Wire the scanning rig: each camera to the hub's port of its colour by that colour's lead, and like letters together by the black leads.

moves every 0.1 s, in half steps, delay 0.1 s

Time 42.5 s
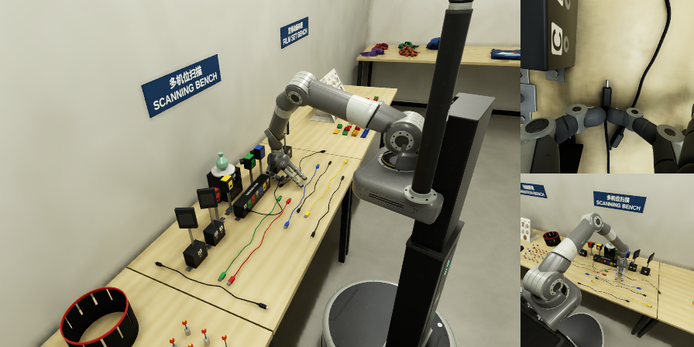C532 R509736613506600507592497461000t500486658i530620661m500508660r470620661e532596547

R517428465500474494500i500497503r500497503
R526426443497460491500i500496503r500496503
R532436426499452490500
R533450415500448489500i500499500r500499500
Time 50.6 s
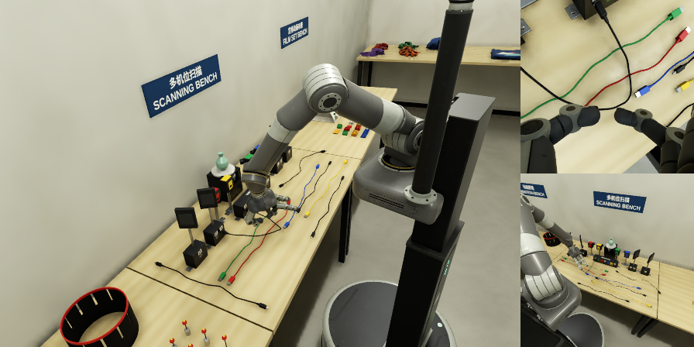C532 R491714510507596527591482538018t500478658i530623658m500519660r470624657e538569463

R572496575493560504500
R556500587493558504500
R542504598493556504500
R520508604494554505500
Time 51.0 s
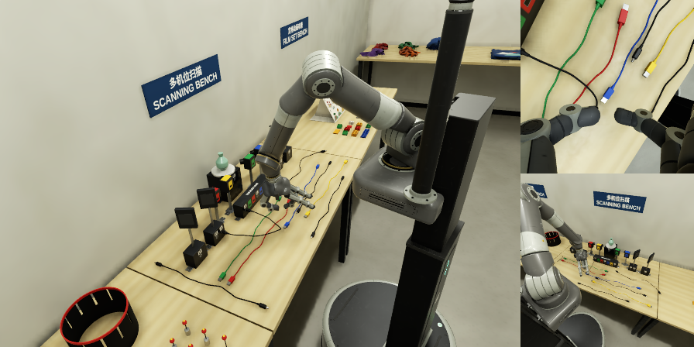C532 R507713526514598516599487495018t500478658i530623658m500519660r470624657e537564477

R503512606496552507500
R487518603496548507500e472530587
R477520598497544506500e473538580
R473522588498536504500
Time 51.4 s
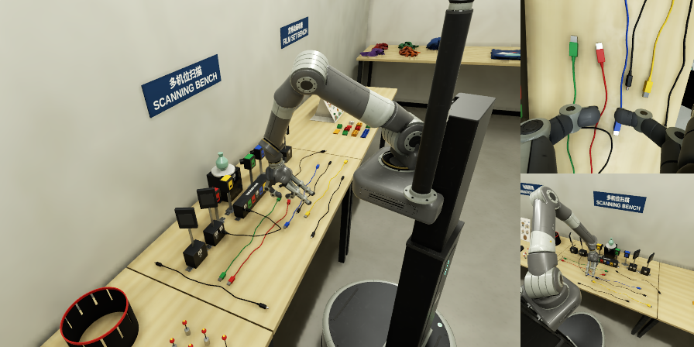C532 R509716549513599506589490456018t500478658i530623658m500519660r470624657e531568496

R472522575500528506500
R478522553501516504500
R485520533501506501500
R491512514
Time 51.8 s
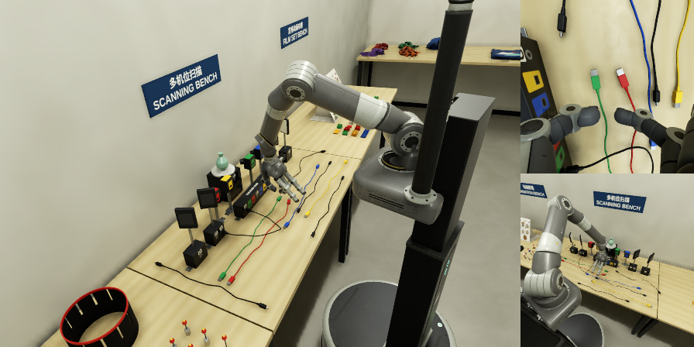C532 R503721566512599502578492438018t500478658i530623658m500519660r470624657e526578508

hold
hold
hold
R500518500501502504500
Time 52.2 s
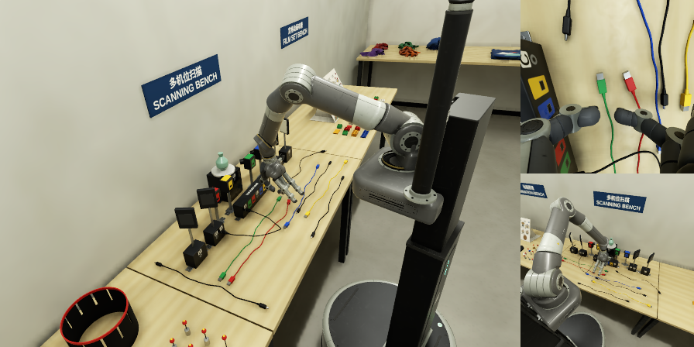C532 R502723568512599502577492437018t500478658i530623658m500519660r470624657e525580509

R501538499503504506500
R501548499504506504500
R500546500504506504500
R501538499503504503500
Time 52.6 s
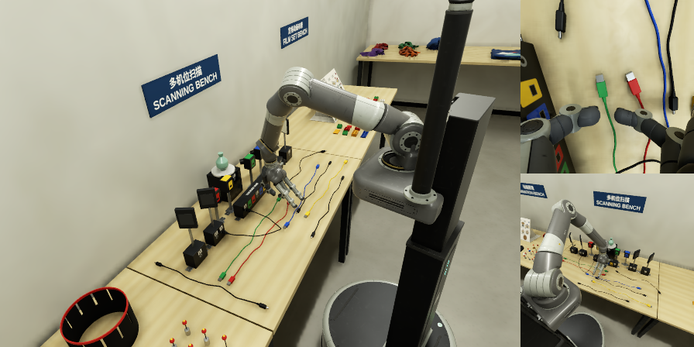C532 R502730567509600504576496435018t500478658i530623658m500519660r470624657e523583510

R501530501
R500522500
R500516500t500504500i500502498m500496500
R500510500m500495500
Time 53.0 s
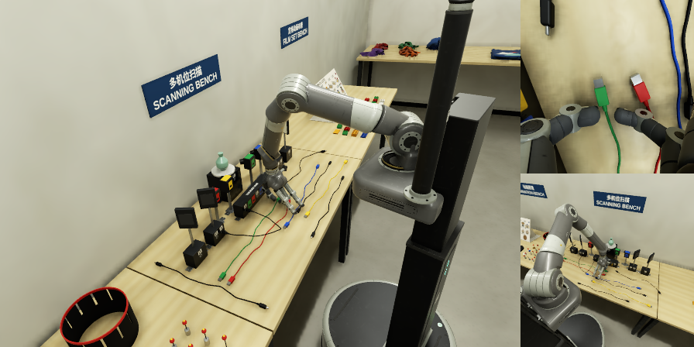C532 R502737567508600505574497433018t500478658i530623658m500519660r470624657e521588512

Rt500504500m500495500
Rt500504500i500502498m500495500
Rm500495500
Rt500503500m500495500
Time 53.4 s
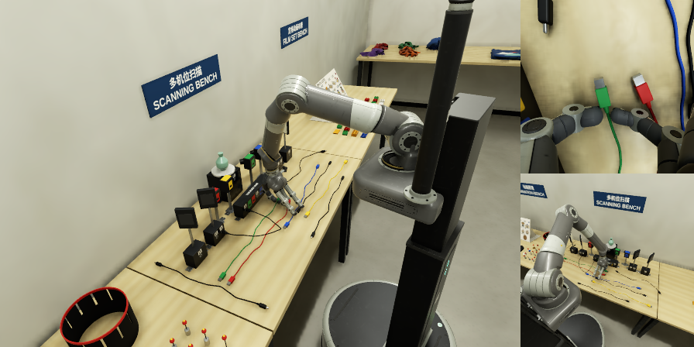C532 R502738567508600505575498433008t500483658i530623659m500514660r470624657e521589512

Rt500503500m500495500
Rt500504500m500495500
Rt500499500m500495500
R501502499t500502499i500502498m500495498r500499501
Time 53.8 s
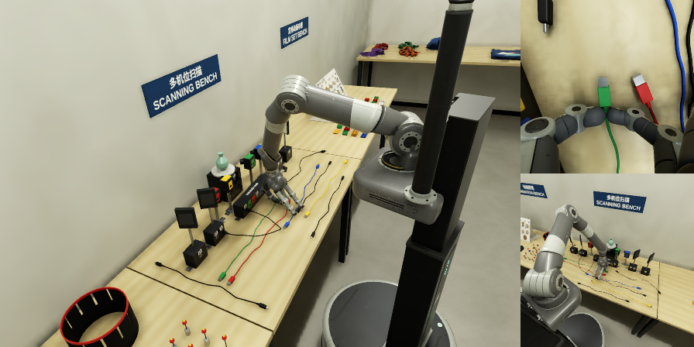C532 R502738567508600505575498433000t500486658i530623659m500509660r470624657e521589512

R501500499t500503498i500500499m500494496r500496503
R500494500i500499501m500495497r500495504
R500486500500498500500r500495504
R500472497500486500500i500500499r500497503
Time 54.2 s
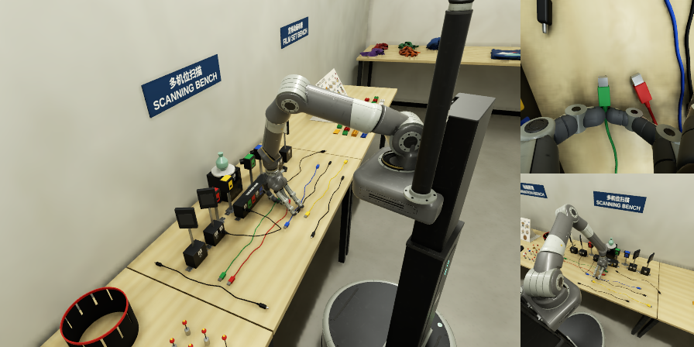C532 R502738567508600505575497433000t500485658i530620661m500508660r470621659e521588512

R499464496500472500500i500499501r500496503
R497470494501458501500i500498502r500495504
R496480493503448500500i500495504r500495504
R497484494503444500500i500499501r500497502
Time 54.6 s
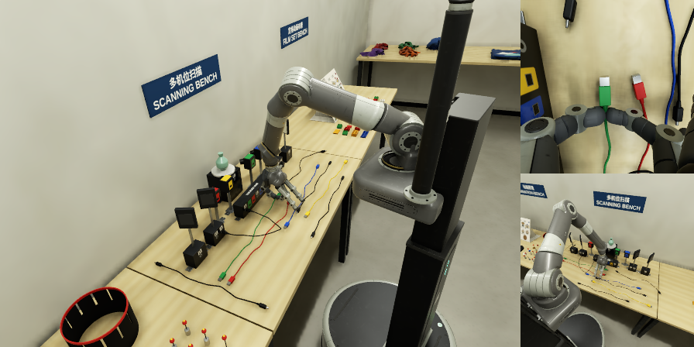C532 R502731566506600507587498450000t500485658i530620662m500508660r470616663e524582512

R499486493503442500500r500499501
R497486491501442501500i500501499r500501499
R497488491500444500500i500501499r500502499
R496490493501444501500e523474533
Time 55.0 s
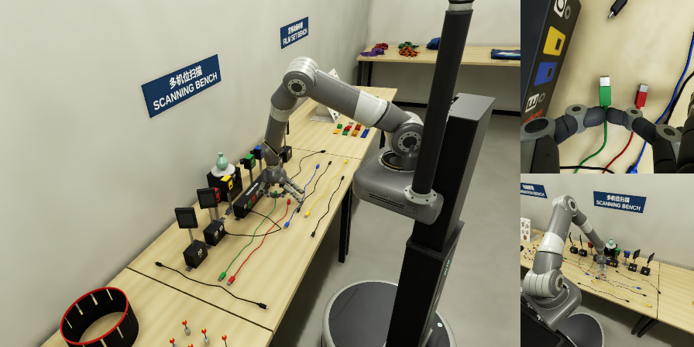C532 R501728565501599510600499493000t500485658i530618663m500508660r470614665e528575515

R496490493501444501500i500499500r500501499e527474538
R496490493500442503500i500499501e526478536
R496492490500442503500i500498501e524480535
R495492488500444503500e526482536
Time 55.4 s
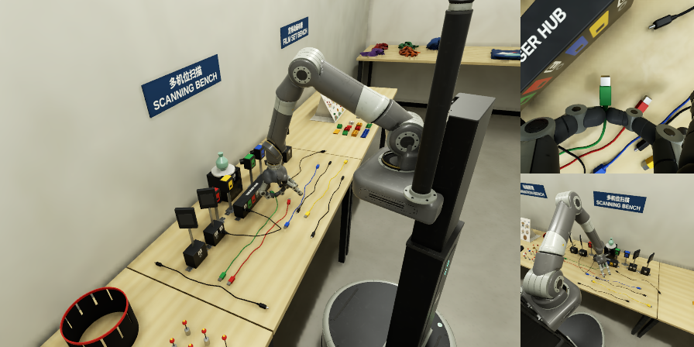C532 R500726563496599511593500537000t500485658i530618663m500508660r470615664e534570522

R495492488500444503500i500499500e527484538
R495492486500444503500e528486539
R491492481500446503500e524488535
R483496464499456501500e511494512
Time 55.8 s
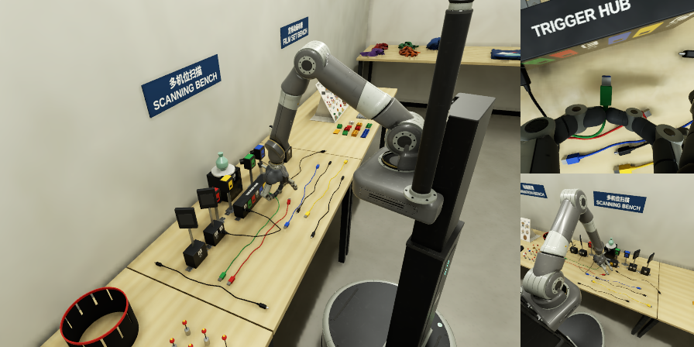C532 R498724560489599508567501574000t500485658i530616663m500508660r470616664e539566530

R472502444499470501500e493500487
R464520438500486500500e474516472
R462536451i500500501e463532469
R464532476i500499501r500500501
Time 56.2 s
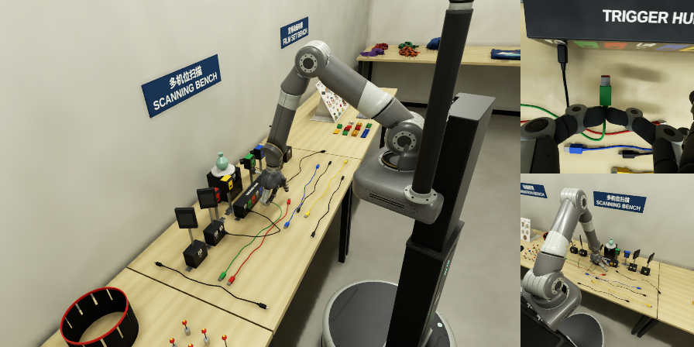C532 R493725550487599505547502588000t500485658i530616663m500508660r470616664e538567528

R469520499500500500500i500497503r500498502
R483508505i500498501r500497502
Ri500498501r500499500
Ri500501499r500499501
